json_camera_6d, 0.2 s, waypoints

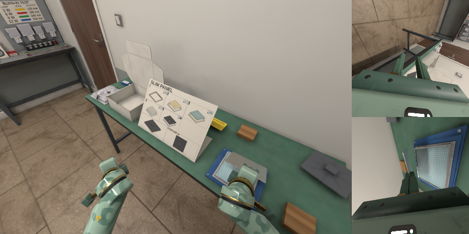R 268 207 530, 57 -4 82, -28 93 24, 0. L -245 199 558, -42 7 90, -37 -92 -10, 30. Base. Camera 647, 0 -74 -67
{"right": {"position": [0.268, 0.207, 0.530], "rotation": [0.774, 0.367, -0.516, -0.281, 0.929, 0.240], "gripper": 0.000}, "left": {"position": [-0.245, 0.199, 0.558], "rotation": [-0.826, 0.380, -0.417, -0.374, -0.922, -0.098], "gripper": 0.030}, "base": [0.000, 0.000, 0.000]}

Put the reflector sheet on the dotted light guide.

{"right": {"position": [0.266, 0.224, 0.555], "rotation": [0.774, 0.370, -0.514, -0.282, 0.928, 0.244], "gripper": 0.000}, "left": {"position": [-0.245, 0.199, 0.558], "rotation": [-0.826, 0.380, -0.417, -0.374, -0.922, -0.099], "gripper": 0.030}, "base": [0.000, 0.000, 0.001]}
